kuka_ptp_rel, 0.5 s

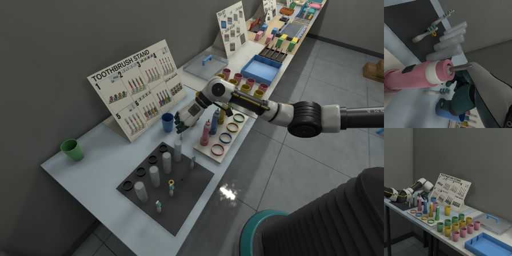R joints 51 19 52 45 -69 -81, 684 -355 72, 37 -18 -91, 52 85 5, 17, tips 15 24 124, 15 70 126, 7 43 72, -10 41 63, -22 40 58. Torso joints 341. Base. Camera 659 130 643, -2 -65 -76, -100 -6 8

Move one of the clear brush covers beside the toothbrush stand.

PTP_REL {A1 -0.82, A2 -3.25, A3 10.88, A4 -9.76, A5 -3.90, A6 15.33}
GRIP(28.7)
SET_thumb({thumb_x 0.0, thumb_y -3.1, thumb_z 0.0})
SET_index({index_x 0.0, index_y 3.5, index_z 0.0})
SET_middle({middle_x -0.1, middle_y 0.0, middle_z 1.1})
SET_ring({ring_x 0.0, ring_y -1.0, ring_z 2.2})
SET_little({little_x 0.6, little_y 0.0, little_z 1.1})
